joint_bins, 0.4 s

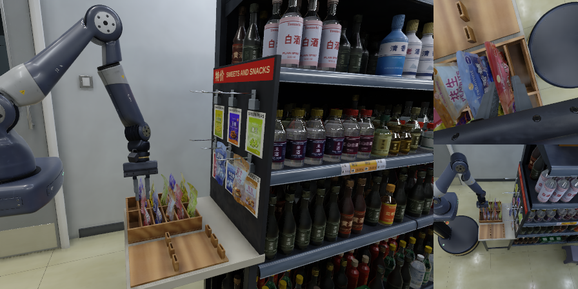R joints -13 53 106 -35 28 -45, 417 21 842, 1 -28 -96, -100 -1 -1, 23. Torso joints 583. Camera 370 -758 1203, 37 90 -22, 93 -37 3

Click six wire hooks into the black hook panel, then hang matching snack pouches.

129 133 127 123 125 132 53 128
